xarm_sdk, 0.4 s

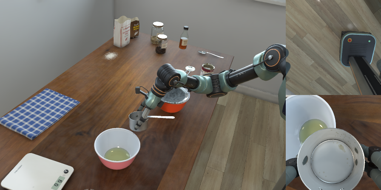R 545 -392 156, 45 -4 -89, -46 -87 -19, 71, tips 0 -48 145, 12 40 146, -12 41 146. L 314 326 345, 0 0 -100, 0 -100 0, 126, tips 0 75 145, 12 -74 147, -12 -74 147. Camera 871 367 899, -32 -74 -60, -93 35 7
right.set_servo_cartesian([544.6, -391.7, 155.6, -167.9, -23.8, -32.7])
right.set_gripper_position(479)
right.move_thumb(0.0, -47.6, 145.4)
right.move_index(11.5, 39.8, 146.4)
right.move_middle(-11.5, 41.2, 146.4)
left.set_servo_cartesian([314.0, 325.8, 344.9, 179.8, 0.2, 0.0])
left.set_gripper_position(850)
left.move_thumb(0.0, 75.1, 145.4)
left.move_index(11.5, -74.1, 146.5)
left.move_middle(-11.5, -74.1, 146.5)

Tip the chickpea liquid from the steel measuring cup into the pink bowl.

right.set_servo_cartesian([500.3, -456.2, 101.4, -179.2, -32.2, -23.3])
right.set_gripper_position(378)
right.move_thumb(0.0, -23.2, 142.4)
right.move_index(11.5, 19.7, 143.4)
right.move_middle(-11.5, 21.2, 143.4)
left.set_servo_cartesian([313.5, 325.5, 345.1, 179.8, 0.1, 0.0])
